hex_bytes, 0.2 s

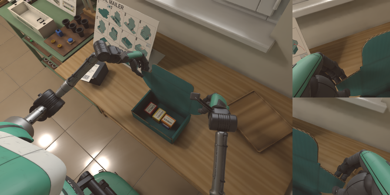R 156 704 359, -32 91 25, 63 1 78, 15, tips 15 30 124, 24 61 125, 7 59 125, -10 40 66, -21 39 60. L -76 700 544, 32 91 -26, -64 1 -77, 14, tips 15 -30 124, 21 -60 126, 4 -59 126, -12 -60 122, -27 -64 110. Base. Camera 870, -8 86 51, 100 9 0

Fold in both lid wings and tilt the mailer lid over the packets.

800800800800800800EC980B81B8008007DC8018007D9801800800800800800800800800800800800800EF28017E0800800826801800827801800834801800829800800800800
